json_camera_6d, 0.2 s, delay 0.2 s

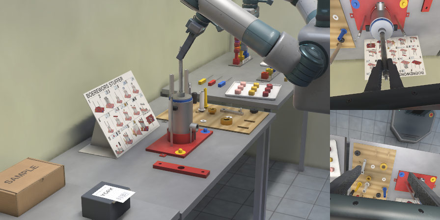R 373 -289 2395, 1 95 32, -43 29 -85, 128. L 66 -223 2235, -46 77 43, -33 30 -89, 16. Camera 884, 0 -95 -32
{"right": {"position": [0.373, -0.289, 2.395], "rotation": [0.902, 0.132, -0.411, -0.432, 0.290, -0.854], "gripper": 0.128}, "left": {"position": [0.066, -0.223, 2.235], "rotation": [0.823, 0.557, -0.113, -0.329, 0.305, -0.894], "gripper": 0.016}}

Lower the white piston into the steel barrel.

{"right": {"position": [0.373, -0.289, 2.394], "rotation": [0.902, 0.134, -0.410, -0.432, 0.291, -0.854], "gripper": 0.128}, "left": {"position": [0.066, -0.183, 2.248], "rotation": [0.864, 0.497, 0.087, -0.089, 0.319, -0.943], "gripper": 0.001}}
